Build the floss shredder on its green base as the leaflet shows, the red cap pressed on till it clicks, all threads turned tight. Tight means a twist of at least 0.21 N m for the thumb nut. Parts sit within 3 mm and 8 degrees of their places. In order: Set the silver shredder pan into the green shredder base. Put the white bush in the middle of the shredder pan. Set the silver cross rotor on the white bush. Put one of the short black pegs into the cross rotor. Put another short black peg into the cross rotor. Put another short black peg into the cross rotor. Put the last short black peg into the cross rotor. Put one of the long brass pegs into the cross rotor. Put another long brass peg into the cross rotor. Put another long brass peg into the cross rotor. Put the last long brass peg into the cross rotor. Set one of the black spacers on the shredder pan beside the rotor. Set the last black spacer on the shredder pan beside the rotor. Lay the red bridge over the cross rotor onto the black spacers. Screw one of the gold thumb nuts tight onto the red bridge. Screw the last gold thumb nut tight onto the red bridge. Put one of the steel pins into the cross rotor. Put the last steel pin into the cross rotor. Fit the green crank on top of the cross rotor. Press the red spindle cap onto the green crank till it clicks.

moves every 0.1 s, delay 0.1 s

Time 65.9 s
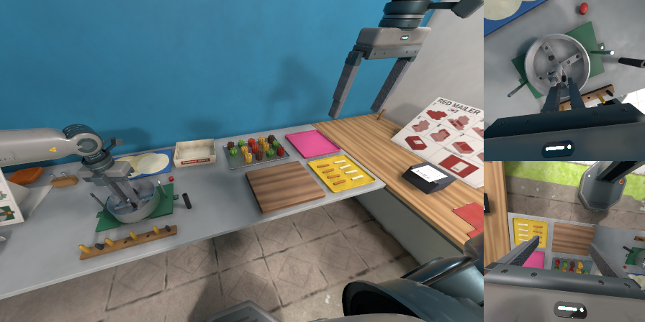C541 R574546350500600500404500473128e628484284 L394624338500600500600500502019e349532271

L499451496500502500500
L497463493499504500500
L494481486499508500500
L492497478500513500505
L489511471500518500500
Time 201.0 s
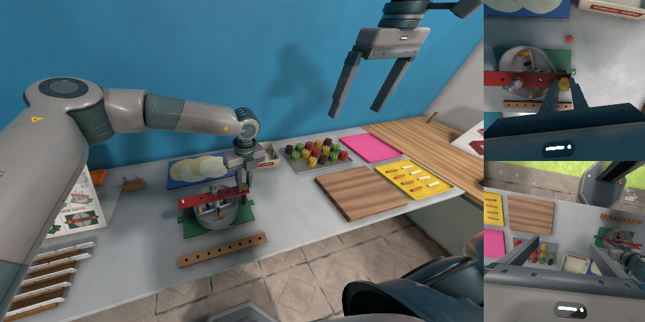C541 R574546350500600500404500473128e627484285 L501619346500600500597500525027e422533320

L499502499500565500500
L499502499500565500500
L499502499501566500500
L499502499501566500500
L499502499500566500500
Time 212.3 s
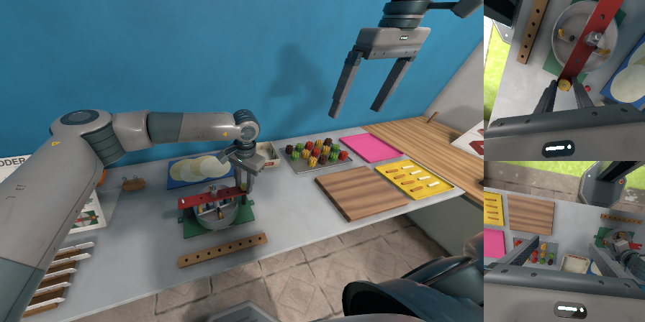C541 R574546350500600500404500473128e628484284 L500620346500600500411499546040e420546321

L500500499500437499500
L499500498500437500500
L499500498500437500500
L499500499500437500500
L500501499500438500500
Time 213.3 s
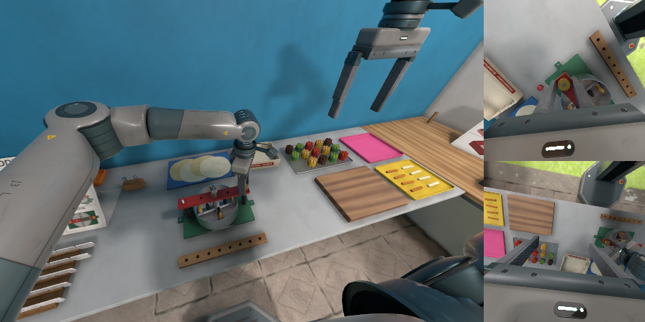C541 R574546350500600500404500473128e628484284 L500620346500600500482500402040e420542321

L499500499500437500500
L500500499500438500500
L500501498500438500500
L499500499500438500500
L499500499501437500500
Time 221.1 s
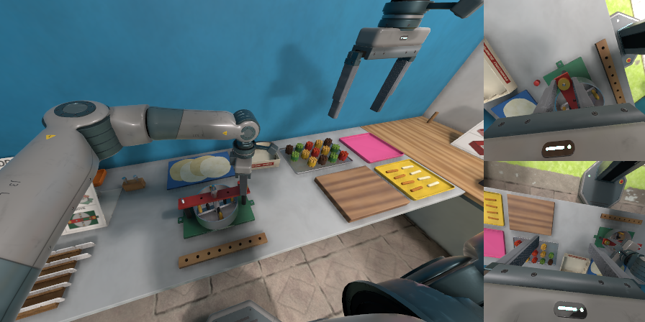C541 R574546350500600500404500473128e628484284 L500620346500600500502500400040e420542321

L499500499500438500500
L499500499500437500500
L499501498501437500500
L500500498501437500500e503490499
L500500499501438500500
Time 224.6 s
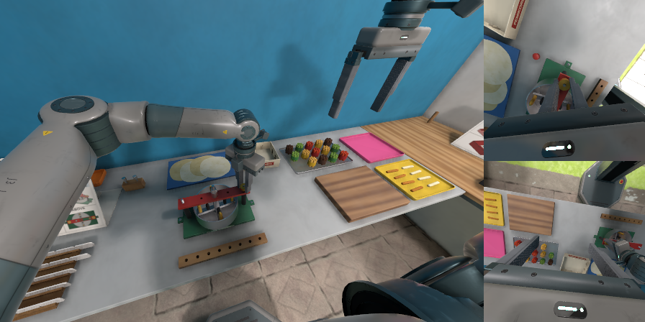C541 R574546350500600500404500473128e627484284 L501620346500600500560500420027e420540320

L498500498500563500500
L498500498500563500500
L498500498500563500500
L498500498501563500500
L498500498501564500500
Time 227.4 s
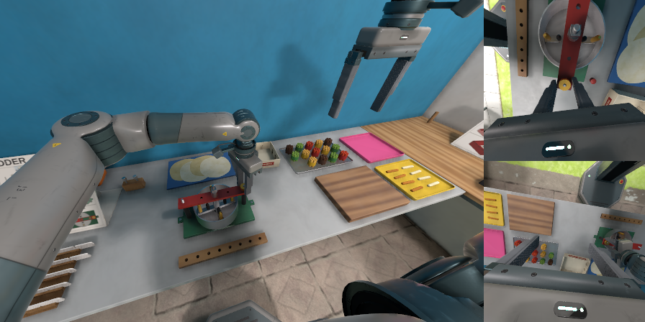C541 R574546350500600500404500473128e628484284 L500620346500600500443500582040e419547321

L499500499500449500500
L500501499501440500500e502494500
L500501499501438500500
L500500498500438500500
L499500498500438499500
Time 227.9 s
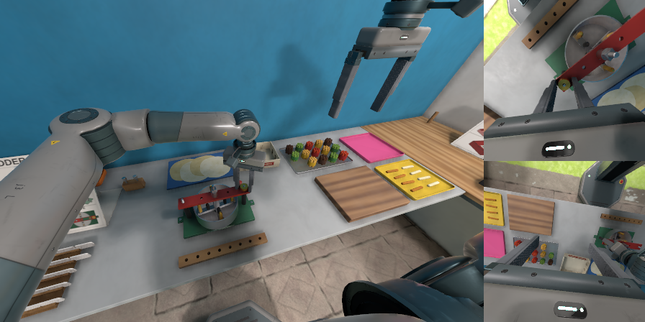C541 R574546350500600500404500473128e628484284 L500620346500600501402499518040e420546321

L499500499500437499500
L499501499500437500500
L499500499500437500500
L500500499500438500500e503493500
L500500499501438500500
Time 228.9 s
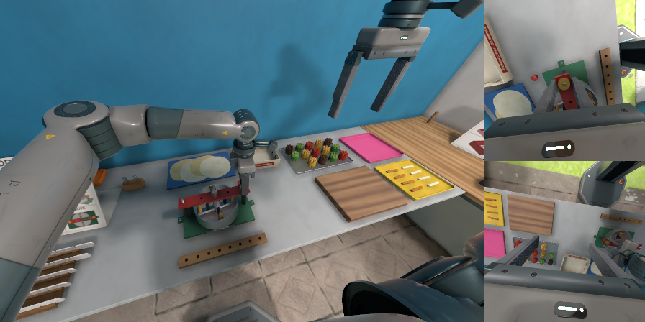C541 R574546350500600500404500473128e628484284 L500620346500600500521500402040e420542321

L499500499500437500500
L499500499501437500500
L500500498501437500500
L500500498500438500500
L500500498500438500500
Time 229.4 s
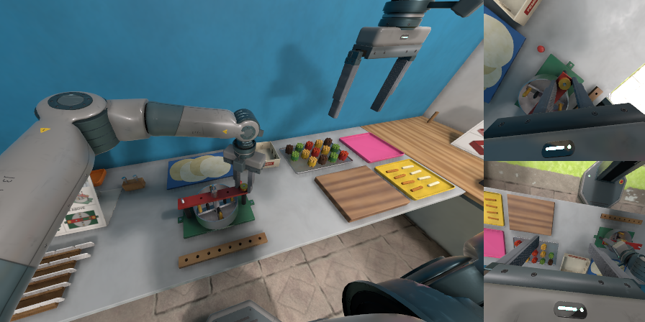C541 R574546350500600500404500473128e628484284 L500620346500600500593500463040e421538320

L499501499500437500500
L499501499500437500500
L499500499500437500500
L499500499501438500500
L499500499501438500500
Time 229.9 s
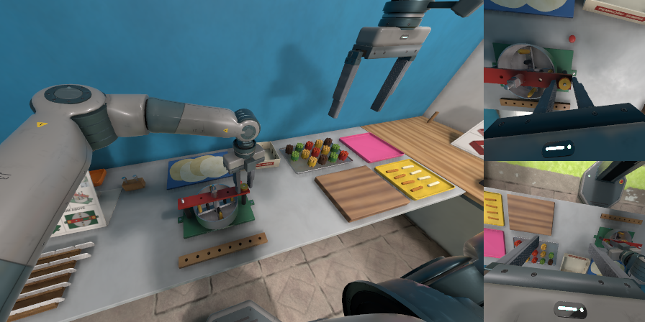C541 R574546350500600500404500473128e628484284 L500620346500600500582500557040e422534320

L499501499500437500500
L499500499500449499500
L500500499500470500500
hold
hold
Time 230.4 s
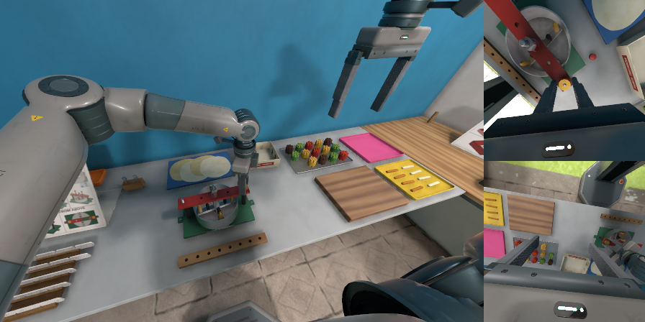C541 R574546350500600500404500473128e628484284 L500620346500600500522500598040e423531320

hold
L499501498500500500460
hold
hold
hold
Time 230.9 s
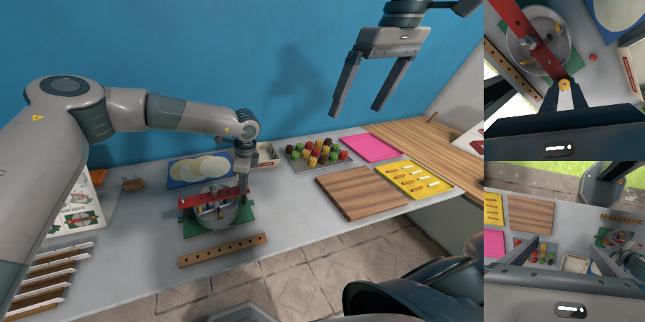C541 R574546350500600500404500473128e627484284 L501620346500600500521500598027e423531319

L499500498500504500500
L499500498500522500500
L499500498500543500500e498505501
L499500498500558500500
L499500498500563500500
L499500498500564500500
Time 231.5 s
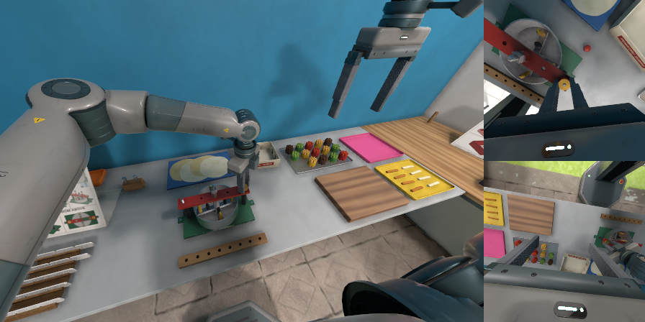C541 R574546350500600500404500473128e628484284 L501620346500600500559500580027e423532320

L499500498500564500500
L499500498500564500500
L499500498500564500500
L499500498500564500500
L499500498500564500500
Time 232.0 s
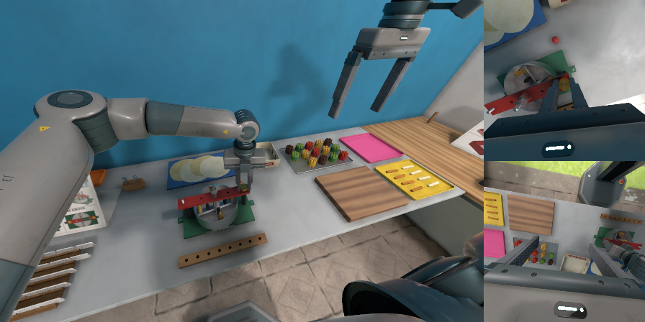C541 R574546350500600500404500473128e628484284 L501620346500600500600500494027e421537320

L499500498500564501500
L499500498500564501500
L499500498500564501500
L499500498500564501500
L498500498500564501500e500502500
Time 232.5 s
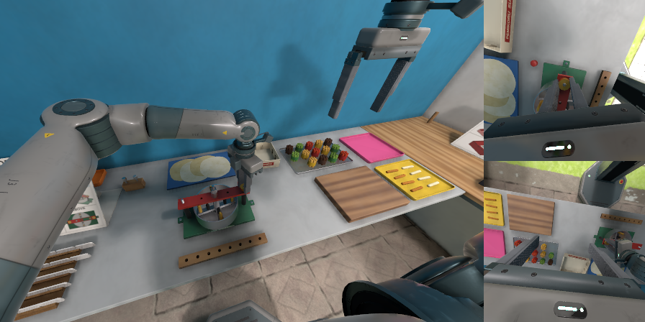C541 R574546350500600500404500473128e628484284 L501620346500600500540500408027e420542321

L498500498500564501500
L498500498500564501500
L498500498500564501500
L499500498500564500500
L499500498500563500500
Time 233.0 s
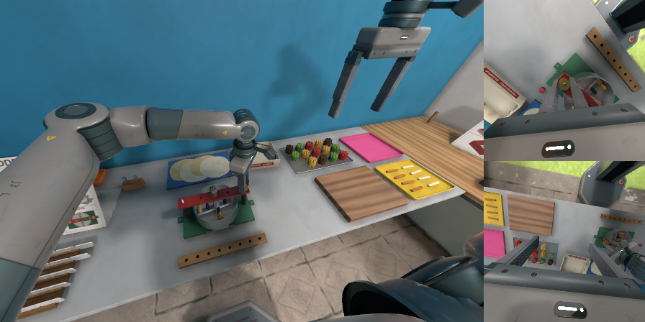C541 R574546350500600500404500473128e627484284 L501620346500600500445500417027e420544321

L499500498500564500500
L499500498500562500500
L499500498500544500500
L498500498500523501500
hold
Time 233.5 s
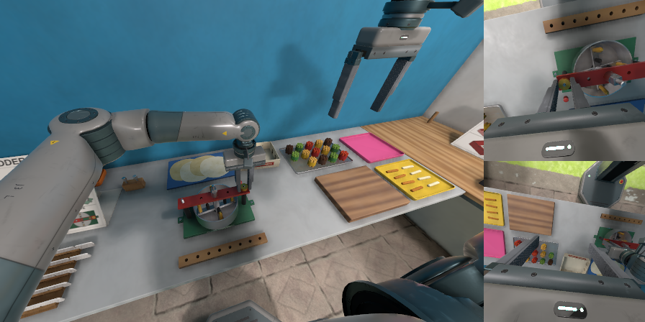C541 R574546350500600500404500473128e628484284 L501620346500600500402500481029e419546321

hold
hold
L499500498500501500511
hold
hold
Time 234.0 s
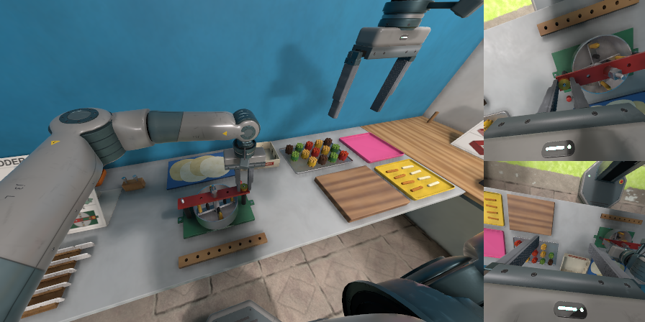C541 R574546350500600500404500473128e627484284 L500620346500600500401500488031e420546321

hold
L499499499
L499494499
L499486499
L500480496501499500500
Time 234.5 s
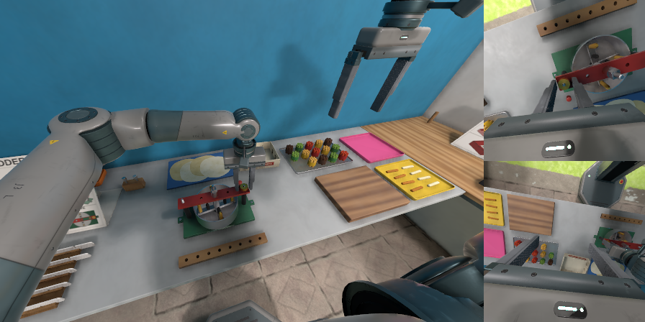C541 R574546350500600500404500473128e628484284 L500619346500600500401500488040e420545321

L502478492501497500500
L504487483500494500500
L507498474500491500500
L508512469500490500500e504501501
L508521469500489500500e503504501
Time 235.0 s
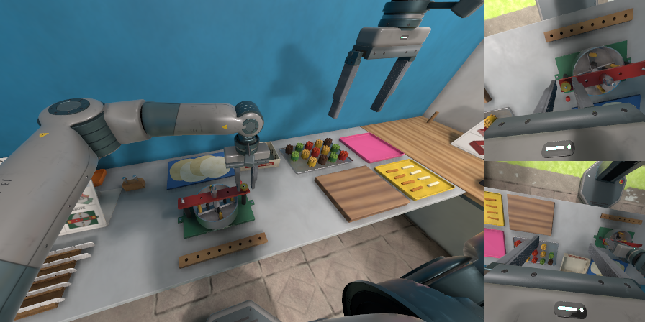C541 R574546350500600500404500473128e628484284 L502613340500600501402500480040e420541321

L506521476500492500500e503506501
L504516484500495500500
L502509492
L500504495499499500500
hold
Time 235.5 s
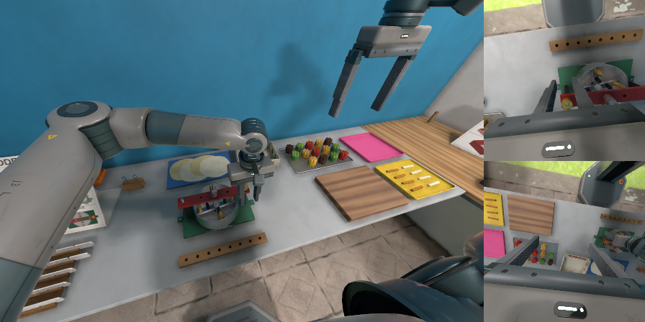C541 R574546350500600500404500473128e627484284 L505619332499600501404500471040e421542321

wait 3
L499501499
hold
hold
L499501499 B498504500
B492514498
B485527497
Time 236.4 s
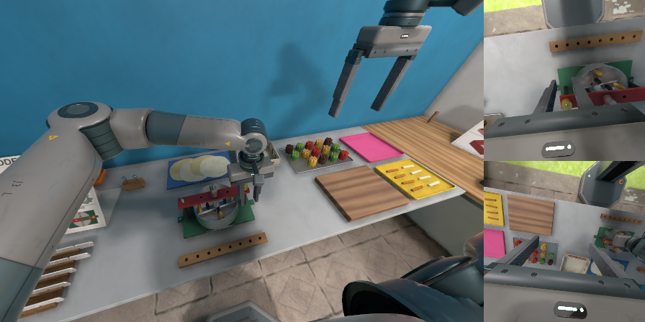C541 R574546350500600500404499473128e626484282 L504620332499600500404499471040e420542320

L496499496501500499500 B481534496
B482531497
B489519498
hold
hold
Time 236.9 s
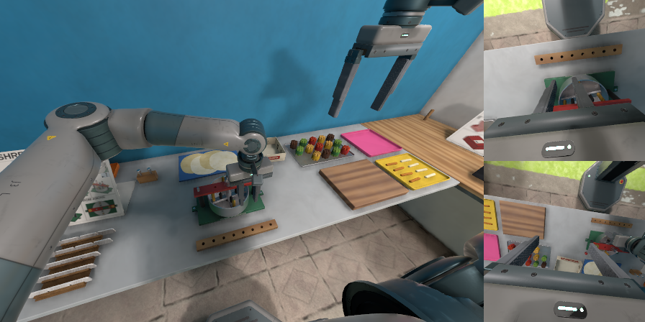C541 R574544351501600501404501473128e630484287 L505619333501600501404501471040e423543324

hold
hold
hold
hold
hold
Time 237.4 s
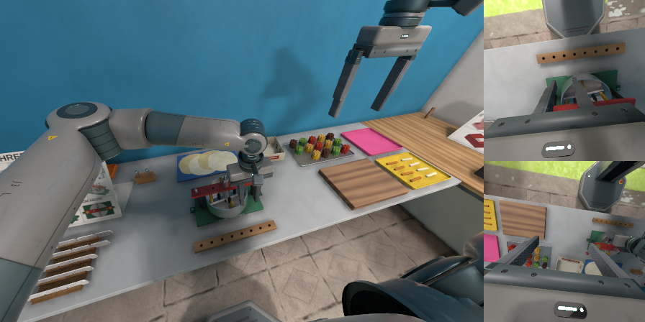C541 R574545350500600500404500473128e627484284 L504620332500600500404500471040e420543321

hold
hold
hold
hold
hold
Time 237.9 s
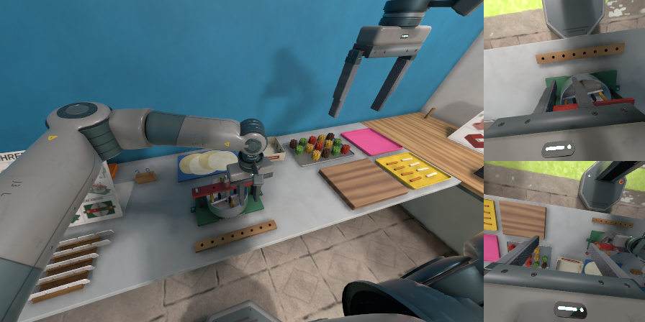C541 R574546350500600500404500473128e627484284 L504620332500600500404500471040e421543321

L495501498500498500506
L491501497500495500500
L481501494500489500500
L473501493500485500500
L465502491500481500500
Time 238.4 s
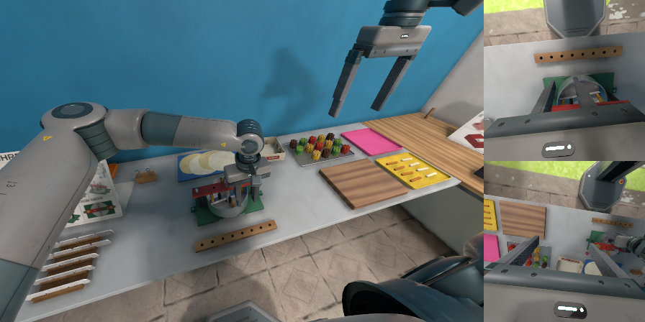C541 R574546350500600500404500473128e627484284 L501620331500600500406500465046e418542321

L462502490500478500500
L460502490500477500500
L460501490500477500500
L459502489500477500500
L459502489500476500500
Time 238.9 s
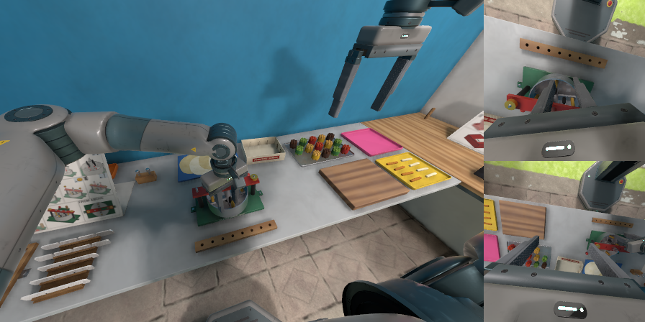C541 R574546350500600500404500473128e628484284 L485620328500600500423500436046e402542316

L459502489500476500500
L459502490499477500500e463496480
L459502490499477500500
L460502490500477500500
L460502489500477500500
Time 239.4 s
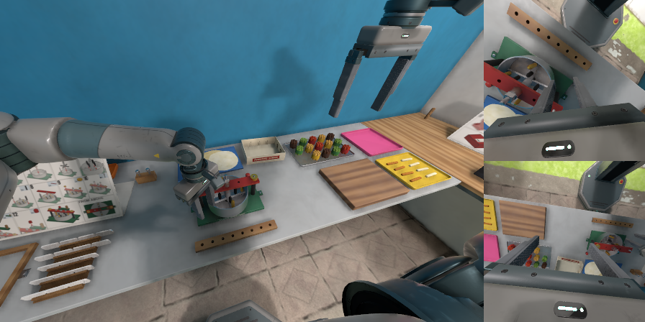C541 R574545350500600500404500473128e628484284 L467621324500600500451500413046e384541307

L459502489500477501500
L459502489499477501500
L459502489499477500500
L459502489500477500500e467498469
L459502489500477500500
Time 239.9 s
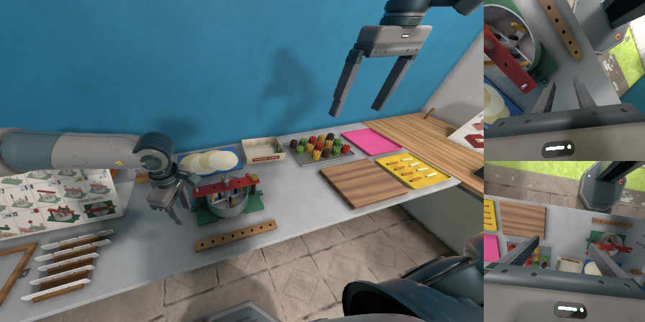C541 R574545350500600500404500473128e628484284 L448621319500600500486500401046e368542296

L460502490500477500500
L460502490500476500500
L459502490500476501500
L459502490500477501500
L459502490500477500500
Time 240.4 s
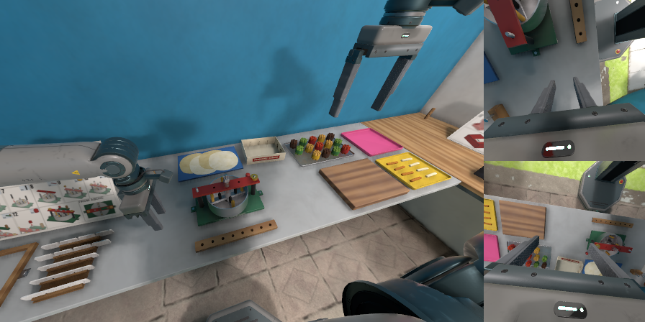C541 R574545350500600500404500473128e628484284 L430622315501600500523500403046e354542280

L460502489500477500500e478499463
L460502489500477500500
L460502490500477501500
L460502490500477500500
L460502490500477500500
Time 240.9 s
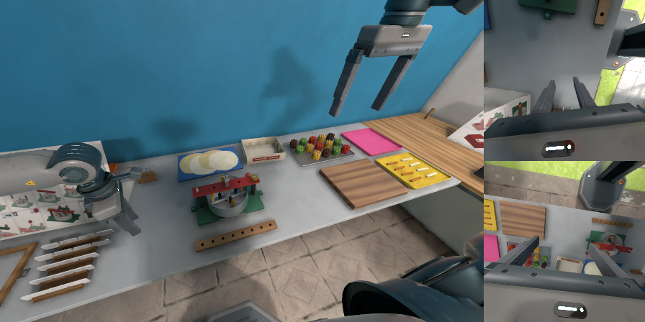C541 R574545350500600500404500473128e628484284 L412622311501600500556500417046e343543263

L460502489500477500500
L460502489500477501500
L460502490500476501500
L460502490499476500500e491502467
L460502490500477500500e492501466
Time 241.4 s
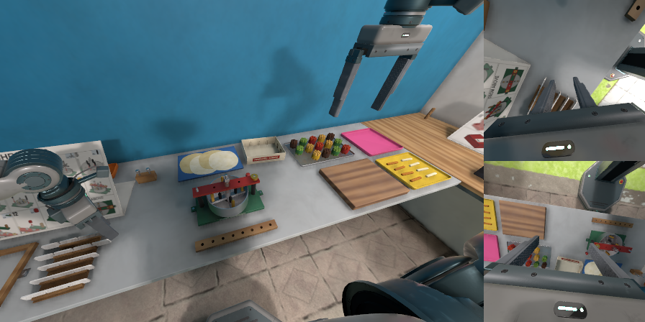C541 R574545351500600500404500473128e628484285 L392623307501600500585500447046e335546242

L460502490500477500500e493502467
L460503489500477501500e495502470
L460502489500477501500
L460502490500477501500
L460502490500477500500
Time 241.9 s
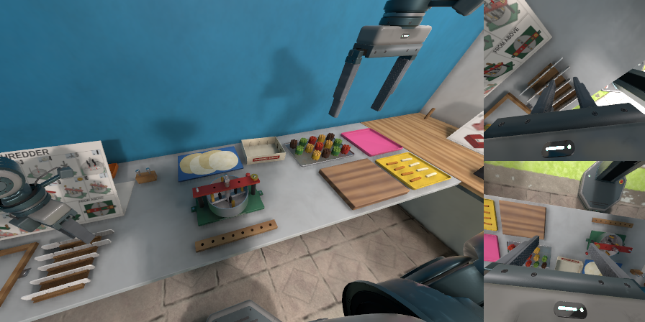C541 R574545351500600500404500473128e628484285 L375624303501600500597499477046e333547230

L460502490500477500500
L460502490500477501500
L461502490500477501500
L461502490500477501500
L460502490500476500500
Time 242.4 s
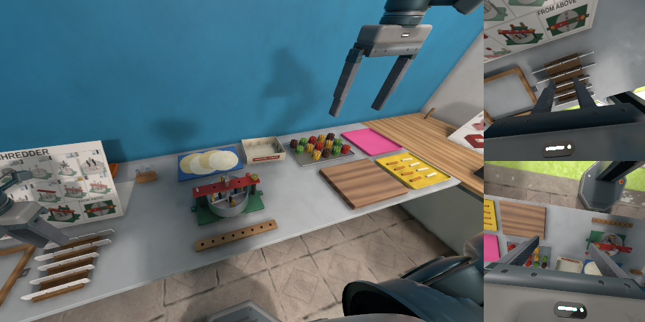C541 R574545351500600500404500473128e628484285 L357625299501600500599499513046e332550218

R501501499 L460501490500476500500
L460502490500477501500
L460502490500477501500
L461502490500477501500
L461501490500477501500e502498492
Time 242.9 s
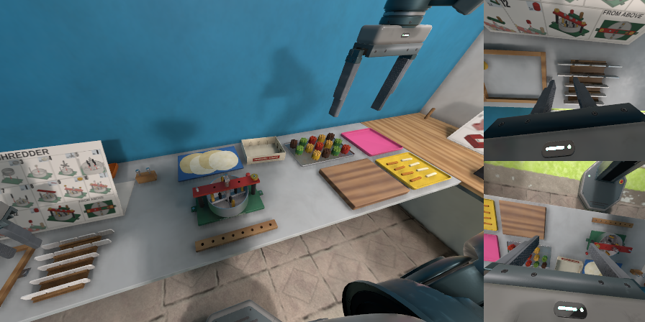C541 R574545351500600500404500473128e628484285 L339625295501600500588499548046e332551211

L461501490500477501500
L460501490500477501500
L460502490500477500500
L460502490500477500500
L460502490500477501500
